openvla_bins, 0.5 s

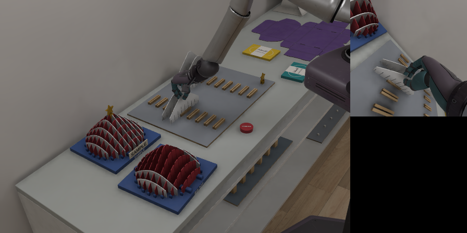R 27 -82 1691, 7 63 77, -81 -42 41, 6, tips 15 36 125, 24 57 126, 6 57 125, -10 40 66, -22 39 59. Base. Camera 997, -7 -82 -57

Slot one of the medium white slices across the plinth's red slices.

128 124 125 128 128 128 0 128 132 127 128 125 128 128 126 128 128 128 126 129 128 127 128 128 128
